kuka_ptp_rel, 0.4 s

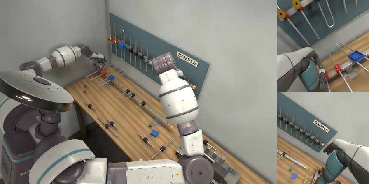R joints 107 40 -47 113 63 -111 55, 688 -157 505, 0 0 -100, 100 0 0, 119, tips 21 -14 152, 30 130 154, 6 130 155. L joints 76 69 -52 68 86 -47 -8, 794 691 124, 6 -5 -100, -100 1 -6, 6, tips 24 -39 133, 27 -74 135, 9 -56 78. Torso joints 470. Base. Camera 10 -599 1211, 51 52 -68, 74 -68 4

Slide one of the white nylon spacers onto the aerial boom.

L: PTP_REL {A1 -0.11, A2 -0.80, A3 0.02, A4 -1.41, A5 -0.50, A6 0.39, A7 0.17}
L: GRIP(0.0)
